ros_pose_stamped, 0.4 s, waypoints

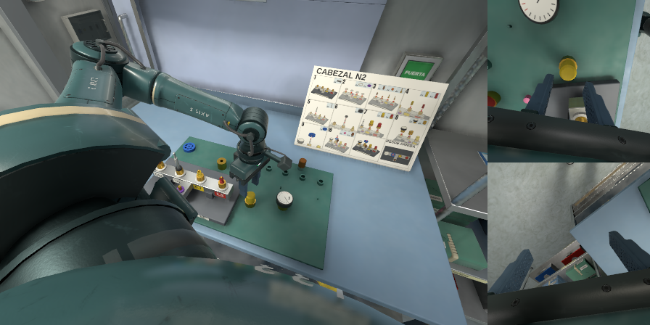R 358 -214 330, 0 0 -100, 0 100 0, 110. L 341 312 96, -1 1 -100, -99 -14 1, 43. Base. Head 47 46. Camera 84 59 563, 47 51 -72, 73 -68 0
right_pose: {position: {x: 0.3578, y: -0.2138, z: 0.3301}, orientation: {x: 0.000, y: 1.000, z: 0.000, w: 0.000}}
right_gripper: {position: 0.1100}
left_pose: {position: {x: 0.3413, y: 0.3123, z: 0.0958}, orientation: {x: 0.756, y: -0.655, z: -0.008, w: 0.001}}
left_gripper: {position: 0.0430}
base: {forward: 0.0000, left: 0.0000, turn_left: 0.000}
head: {pan: 0.823, tilt: 0.799}

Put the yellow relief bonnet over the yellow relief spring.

right_pose: {position: {x: 0.3576, y: -0.2137, z: 0.3301}, orientation: {x: 0.000, y: 1.000, z: 0.000, w: 0.000}}
left_pose: {position: {x: 0.3432, y: 0.3088, z: 0.0468}, orientation: {x: 0.755, y: -0.655, z: -0.006, w: 0.002}}
left_gripper: {position: 0.0436}
base: {forward: 0.0001, left: 0.0000, turn_left: 0.000}
